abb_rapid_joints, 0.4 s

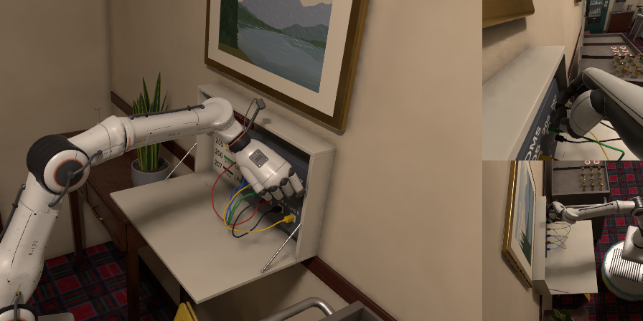R joints -27 20 74 -68 77 105, 772 185 188, 59 21 -78, 28 -96 -5, 1, tips 22 50 154, 26 80 157, 9 64 89, -14 61 79, -31 60 72. Torso joints 433. Base. Camera 298 -845 821, 27 86 -44, 96 -26 7
MoveAbsJ [-26.7,19.7,73.5,-67.8,76.6,105.5], vmax, fine, tool0;
g_MoveTo 0.9;
Set_thumb [22.3,49.7,154.3];
Set_index [25.9,79.9,156.9];
Set_middle [9.1,63.9,89.1];
Set_ring [-14.2,61.2,79.3];
Set_little [-31.1,59.6,72.0];
Set_torso [432.6];
Set_base [0.0,0.0,0.0];

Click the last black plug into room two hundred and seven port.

MoveAbsJ [-26.9,19.6,73.9,-68.3,76.7,105.9], vmax, fine, tool0;
g_MoveTo 0.6;
Set_thumb [23.0,51.7,153.3];
Set_index [26.5,77.8,156.0];
Set_middle [9.1,63.2,88.8];
Set_ring [-14.4,61.6,79.0];
Set_little [-30.3,59.0,72.8];
Set_base [0.2,0.1,0.0];
